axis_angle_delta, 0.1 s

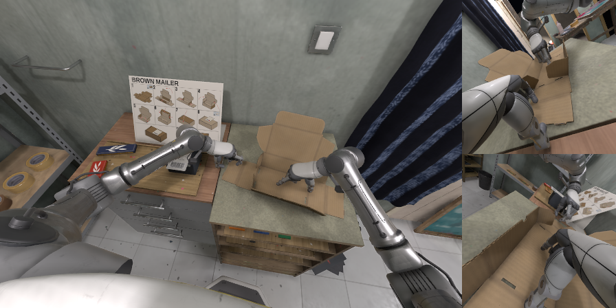R 555 -124 882, 1 0 -100, 5 100 0, 74, tips 9 -11 132, 16 112 134, 7 47 80, -11 43 72. L 584 146 891, 7 -22 -97, -31 92 -23, 30, tips 14 -19 122, 17 -82 124, 6 -47 81, -11 -43 72. Base. Head 15 50. Camera 126 21 1540, 62 17 -77, 26 -97 0

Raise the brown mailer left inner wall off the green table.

right position: -0.3 -0.2 -1.4; rotation: -0.75 0.63 0.21 1.2; gripper: 5.9; thumb: 0.1 0.5 0.1; index: 0.2 -1.4 0.4; middle: 0.0 0.0 0.0; ring: 0.0 0.0 0.0
left position: 0.0 -0.1 -0.7; rotation: 0.06 1.00 0.01 0.1; gripper: 3.0; thumb: 0.0 0.0 0.0; index: 0.0 0.0 0.0; middle: 0.0 0.0 -0.1; ring: -0.1 0.0 0.0
base: 0.0 0.0 0.0
